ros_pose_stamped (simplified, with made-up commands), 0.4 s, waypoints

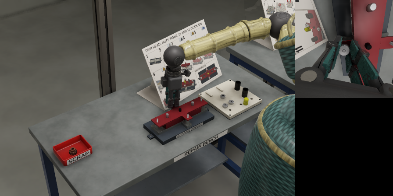R 676 -100 91, 0 -1 -100, -87 49 0, 20. Base. Camera -318 967 1211, 59 -54 -60, -68 -73 0
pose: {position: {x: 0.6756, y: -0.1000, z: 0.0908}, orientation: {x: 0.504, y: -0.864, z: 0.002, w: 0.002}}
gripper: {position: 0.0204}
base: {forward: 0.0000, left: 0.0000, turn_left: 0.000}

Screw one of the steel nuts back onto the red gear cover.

pose: {position: {x: 0.6741, y: -0.1002, z: 0.0915}, orientation: {x: 0.119, y: -0.993, z: 0.006, w: 0.001}}
gripper: {position: 0.0000}
